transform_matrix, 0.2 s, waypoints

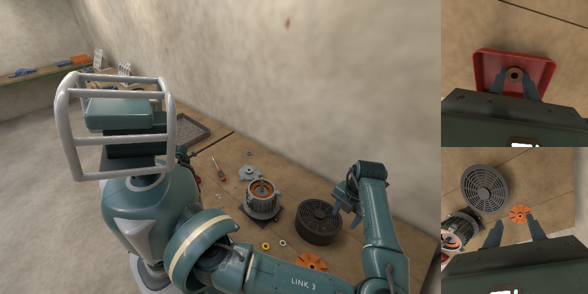R 476 -361 252, 0 1 -100, -16 -99 -1, 50. L 288 370 19, 2 -1 -100, 1 -100 1, 34. Base. Camera -29 -423 869, 46 64 -61, 76 -64 -10
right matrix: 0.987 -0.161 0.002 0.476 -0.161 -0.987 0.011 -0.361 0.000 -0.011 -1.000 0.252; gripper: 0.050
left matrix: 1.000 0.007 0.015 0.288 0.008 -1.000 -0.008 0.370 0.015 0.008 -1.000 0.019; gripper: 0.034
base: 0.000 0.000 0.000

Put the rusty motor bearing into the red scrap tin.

right matrix: 0.987 -0.161 0.002 0.476 -0.161 -0.987 0.011 -0.361 0.001 -0.011 -1.000 0.253
left gripper: 0.050
